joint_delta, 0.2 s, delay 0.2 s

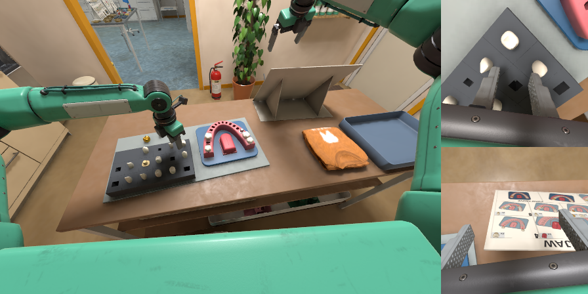R joints 116 31 -108 59 -82 76 11, 821 -308 341, 42 -4 -91, 23 -96 15, 110. L joints 97 41 -100 114 92 -82 28, 517 149 102, 1 -1 -100, -71 -70 0, 38. Torso joints 525. Base. Camera 132 -5 549, 62 -4 -78, -6 -100 0

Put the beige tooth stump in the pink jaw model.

R500499500498500501499500 L508660477594479500162500 T499 B500500500
